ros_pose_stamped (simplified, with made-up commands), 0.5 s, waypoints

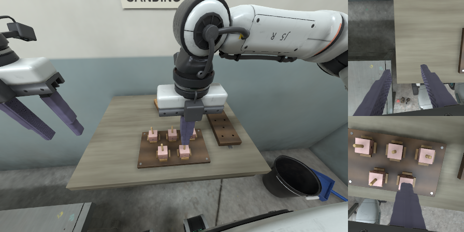R 333 -89 89, 0 0 -100, -13 -99 0, 0. L 388 218 138, 0 0 -100, 0 -100 0, 57. Base. Head -12 44. Camera 150 -17 370, 70 -15 -69, -21 -98 0
right_pose: {position: {x: 0.3330, y: -0.0893, z: 0.0887}, orientation: {x: -0.998, y: 0.064, z: -0.002, w: 0.001}}
right_gripper: {position: 0.0000}
left_pose: {position: {x: 0.3884, y: 0.2184, z: 0.1382}, orientation: {x: 1.000, y: -0.001, z: 0.000, w: 0.001}}
left_gripper: {position: 0.0573}
base: {forward: 0.0000, left: 0.0000, turn_left: 0.000}
head: {pan: -0.211, tilt: 0.768}

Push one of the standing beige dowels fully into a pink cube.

right_pose: {position: {x: 0.3311, y: -0.0890, z: 0.0760}, orientation: {x: -0.998, y: 0.064, z: 0.000, w: 0.000}}
left_pose: {position: {x: 0.3889, y: 0.2181, z: 0.1379}, orientation: {x: 1.000, y: -0.001, z: -0.001, w: 0.001}}
base: {forward: -0.0001, left: 0.0001, turn_left: 0.000}
